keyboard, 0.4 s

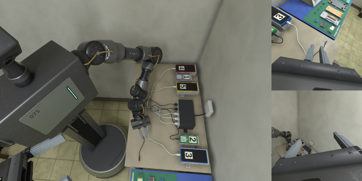R -189 358 51, 86 7 50, 48 -41 -77, 110. L -19 975 258, 20 69 -70, -96 0 -27, 19. Base. Camera 1104, -6 86 51, 100 7 0

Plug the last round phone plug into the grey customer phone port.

L> a30 f51 s69 i7 e13 j1
